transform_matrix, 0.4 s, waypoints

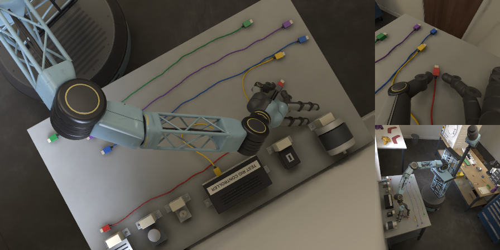R 868 351 38, -9 69 -72, 98 19 6, 20, tips 0 -23 176, 30 123 158, 0 20 178, -30 125 157. Base. Camera 820 -11 1486, -6 6 -100, 72 70 0
matrix: -0.177 0.980 -0.088 0.868 0.702 0.188 0.687 0.351 0.690 0.060 -0.721 0.038; gripper: 0.020; thumb: 0.000 -0.023 0.176; index: 0.030 0.123 0.158; middle: 0.000 0.020 0.178; ring: -0.030 0.125 0.157
base: 0.000 0.000 0.000

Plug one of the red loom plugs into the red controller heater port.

matrix: -0.184 0.978 -0.094 0.866 0.700 0.198 0.686 0.354 0.690 0.060 -0.721 0.021; index: 0.030 0.125 0.157; middle: 0.000 0.021 0.178
